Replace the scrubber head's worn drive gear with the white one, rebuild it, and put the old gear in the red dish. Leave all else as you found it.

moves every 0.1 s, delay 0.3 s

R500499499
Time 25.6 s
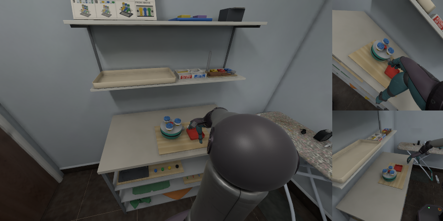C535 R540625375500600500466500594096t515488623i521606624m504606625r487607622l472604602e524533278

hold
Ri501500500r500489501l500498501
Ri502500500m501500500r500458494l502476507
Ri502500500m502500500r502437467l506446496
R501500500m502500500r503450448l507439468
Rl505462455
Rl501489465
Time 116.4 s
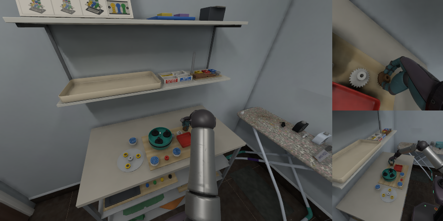C535 R540674442500600500469500595029t515525624i524568625m506569625r490543559l478541553e534576344

Rr500500502l500500502
Rr500500502
hold
Rr500500502
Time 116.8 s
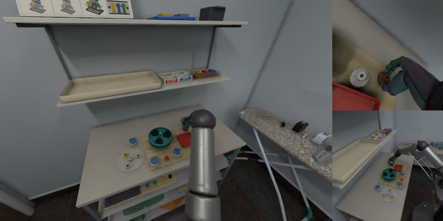C535 R540674442500600500469500595030t515524624i524569625m507570625r490540564l478540558e534576344

R500498499
R500490499r500501501
R499481498500503500500
R494474494500511500500e475481491
R489472489500522500500
R483480483500534500500
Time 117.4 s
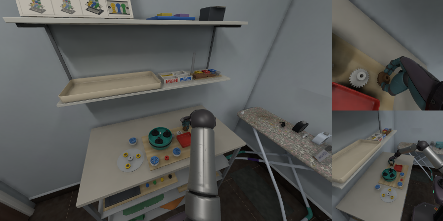C535 R540671442500600500471500596030t515524624i524569625m507570625r490540566l478539559e533575343

R480489479500544500500
R478497477500549500500
R478499477500551499500
R479499479500548499500
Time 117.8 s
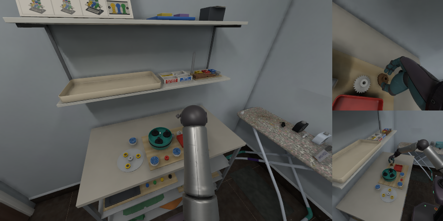C535 R536666438499600499501501600030t515524624i524569625m507570625r490540566l478539559e517567339

R481498483501543498500
R486498487501533498500
R490499491501523499500
R495500494500513499500
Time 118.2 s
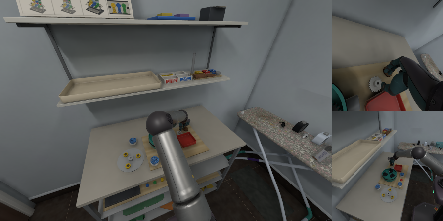C535 R529666432499600499552501586030t515524624i524569625m507570625r490540566l478539559e484575334

hold
hold
hold
hold
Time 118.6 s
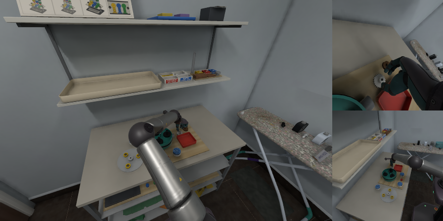C535 R526666429500600500568500573030t515524624i524569625m507570625r490540566l478539559e474583332

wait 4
R501506499
R502514499
R502519498
R501520499
